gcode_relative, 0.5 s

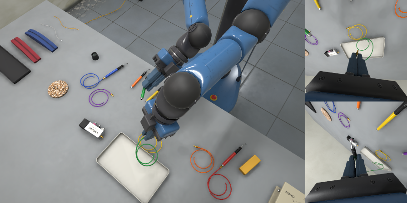R 605 119 932, 84 -13 -52, -37 58 -73, 9. L 715 256 945, 32 -16 -94, 25 97 -8, 5. Camera 826 429 1518, -29 -38 -88, -76 65 -3

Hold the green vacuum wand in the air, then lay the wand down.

T1 G91 G1 X31.1 Y-71.8 Z4.4 A-21.7 B-10.5 C5.0 S0.0
T2 G91 G1 X2.5 Y-119.3 Z1.4 A-11.4 B1.6 C46.0 S0.5
